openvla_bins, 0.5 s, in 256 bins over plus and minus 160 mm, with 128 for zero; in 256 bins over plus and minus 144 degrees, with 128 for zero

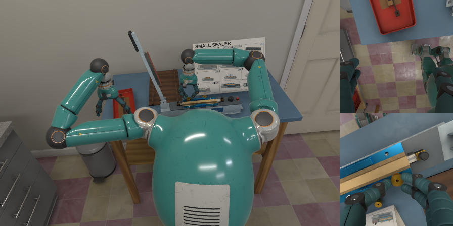R 102 -89 1197, 6 75 66, -96 -15 26, 16, tips 0 -17 146, 12 16 146, -12 16 146. L -258 -4 1024, 8 75 66, 99 2 -13, 126, tips 0 75 145, 12 -74 147, -12 -74 147. Base. Camera 826, -8 -75 -66

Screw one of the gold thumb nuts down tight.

127 128 129 124 85 91 34 128 128 128 128 128 128 128 128 128 128 128 128 128 128 128 255 128 128 128 128 128 128 128 128 128 128 128 128
